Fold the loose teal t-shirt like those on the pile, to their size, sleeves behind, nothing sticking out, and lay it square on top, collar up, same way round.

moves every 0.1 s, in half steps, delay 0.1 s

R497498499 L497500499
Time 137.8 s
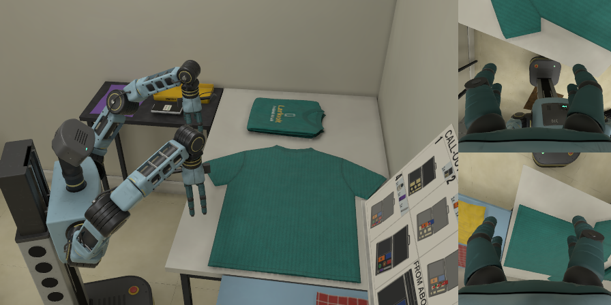C537 R465753527500600500480500598112t519434631i519566631m481566631r481434631e410725480 L458746613500600500520500402112t519566631i519434631m481434631r481566631e393728628

B501504495
B503513482
B506525465
B508537449
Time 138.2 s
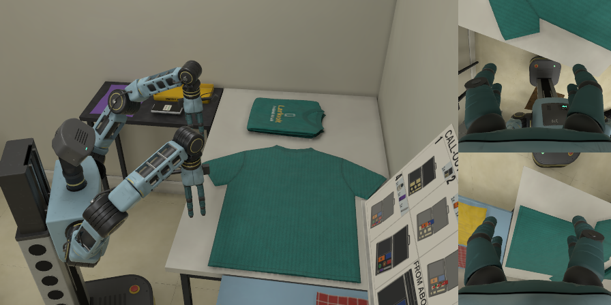C537 R464753525500600500483500598112t519434631i519566631m481566631r481434631e409725481 L460746612500600500517500402112t519566631i519434631m481434631r481566631e395728629

B511546437
B512550430
R498500501 B513550430
B512546436
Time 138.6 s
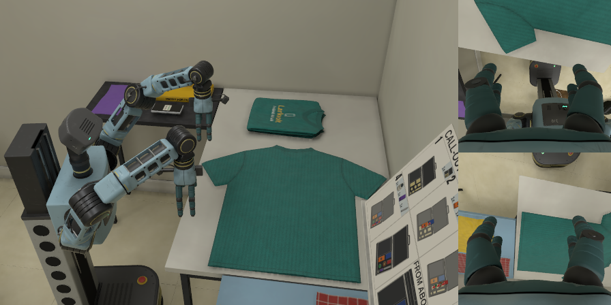C537 R458753526500600500501500600112t519434631i519566631m481566631r481434631e397725490 L470746612500600500500500400112t519566631i519434631m481434631r481566631e408728638

B510538447
L497498499 B506527461
B503515479
hold
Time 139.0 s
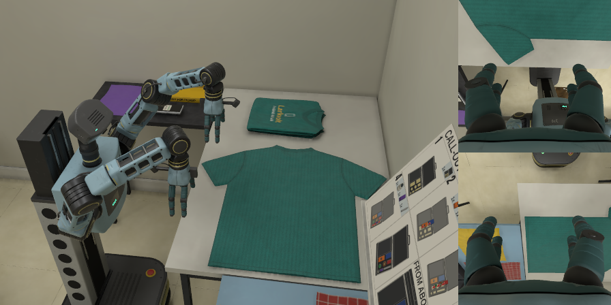C537 R455753526500600500515500599112t519434631i519566631m481566631r481434631e388725499 L479746609500600500486500401112t519566631i519434631m481434631r481566631e421728644

hold
hold
hold
hold
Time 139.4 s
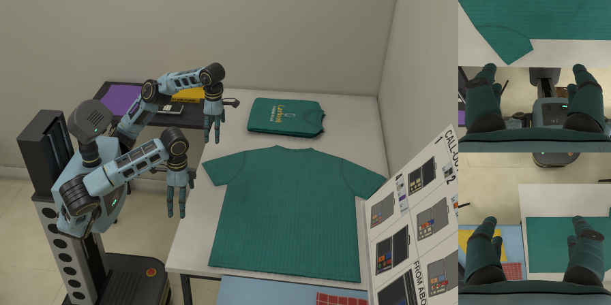C537 R454753525500600500515500599112t519434631i519566631m481566631r481434631e387725500 L478746608500600500485500401112t519566631i519434631m481434631r481566631e422728645

R499500503500496500500 L497502507500504500500
R502504499500492500500t500501500i500499500m500499500r500501500e512508492 L497504507500508500500t500499501i500502501m500502501r500498501
R505508497500486500500t500505501i500493502m500493502r500507502e516514487 L497508509500514500500t500495502i500508503m500508503r500492503
R508510497500482500500t500502500i500498500m500498500r500502500e521518484 L497510514500518500500t500497500i500502500m500502500r500498500
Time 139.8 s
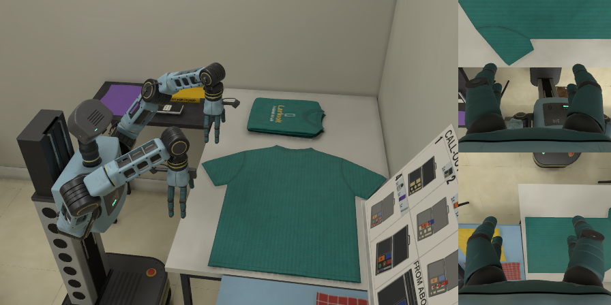C537 R454753525500600500513500599112t519434631i519566631m481566631r481434631e387725500 L478746609500600500484500401112t519566631i519434631m481434631r481566631e422728646

R509514496500476500500t500505501i500492502m500492502r500508502e522522483 L496514519500524500500t500495501i500508502m500508502r500492502
R514516496500472500500t500501499i500500499m500500499r500500499e526524481 L496516522500530500500t500499498i500500498m500500498r500500498
R516520494500466500500t500505501i500492502m500492502r500508502e527524482 L494520528500534500500t500494501i500510502m500510502r500490502
R519522492500462500500t500501499i500500498m500500498r500500498 L496522529500538500500t500499499i500500498m500500498r500500498
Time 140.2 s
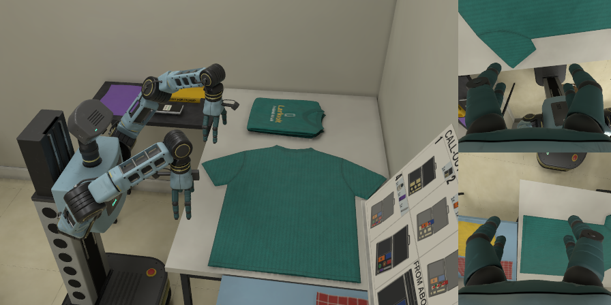C537 R456756524500600500499500600104t519439632i519560632m481560632r481440632e390728497 L478749612500600500470500405104t519561632i519441632m481441632r481559632e422728650

R519524492499458498500t500505501i500493501m500493501r500507501 L497526531500542500500t500494501i500508501m500508501r500492501
R519524492499458498500t500501499i500501498m500501498r500499498 L495526532500542500500t500500499i500498498m500498498r500502498
R519524492500458500500t500506501i500493501m500493501r500507501 L495526532500544500500t500495501i500507501m500507501r500493501
R519524492500458500500t500500499i500501499m500501499r500499499 L495524532499542498500t500500499i500498499m500498499r500502499
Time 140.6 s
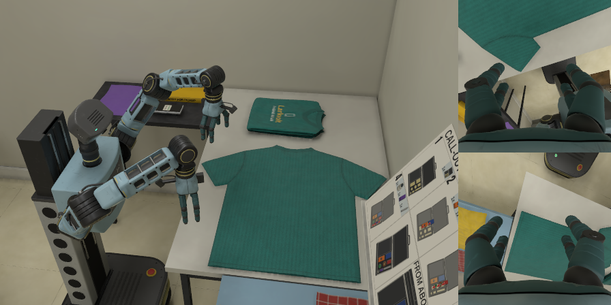C537 R459759523500600500480500598096t519443632i519555632m481555632r481445632e394731495 L478752616500600501452500412094t519556632i519446633m481446633r481554633e421728657

R521524491500458500500t500505501i500493501m500493501r500507501 L496524534500542500500t500496501i500506501m500506501r500494501
R521524491500456500500t500500499i500501499m500501499r500499499 L495526532500542500500t500500499i500499499m500499499r500501499
R519524492500456500500t500505501i500493501m500493501r500507501 L495526532500542500500t500496501i500507501m500507501r500493501
R519524492499458498500t500500499i500501499m500501499r500499499 L497526531500542500500t500499499i500499499m500499499r500501499e497512535
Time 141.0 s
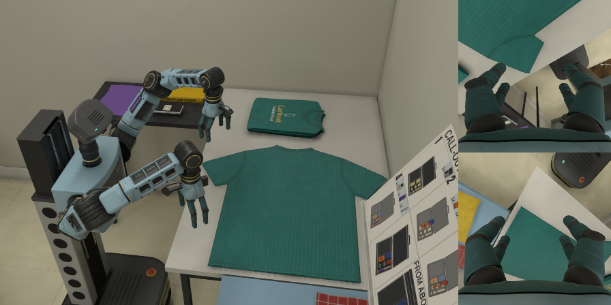C537 R463764521499600500454500589090t519447632i519552632m481552632r481448632e397734494 L477757622500600500430500428090t519554632i519448632m481448632r481552632e421730664

R519524492499458498500t500505500i500492500m500492500r500508500 L495526532500544500500t500494500i500509500m500509500r500491500
R519524492501458497500t500501499i500501499m500501499r500499499 L495524532500544500500t500499499i500499499m500499499r500501499
R521524491500458500500t500506500i500491500m500491500r500509500 L495524532500542500500t500494500i500510500m500510500r500490500
R521524491500458500500t500499500i500503499m500503499r500497499 L497524531500542500500t500502499i500497499m500497499r500503499
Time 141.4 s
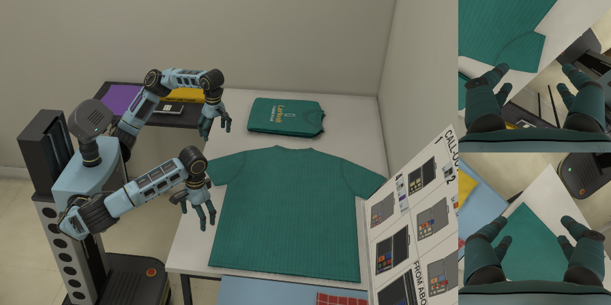C537 R467768520500600500434500576082t519450631i519548632m481548632r481452632e399736493 L477761627500600500415500447081t519550632i519452632m481452632r481548632e420732671

R521524491500458500500t500504500i500495500m500495500r500505500 L497526531500542500500t500496500i500505500m500505500r500495500
R519524492500458500500t500500499i500501499m500501499r500499499 L497526531500542500500t500501500i500498499m500498499r500502499
R519524492500458500500t500505500i500494500m500494500r500506500 L495526532500542500500t500496500i500505500m500505500r500495500
R519524492499458498500t500500499i500501500m500501500r500499500 L495524532500542500500t500498499i500499499m500499499r500501499
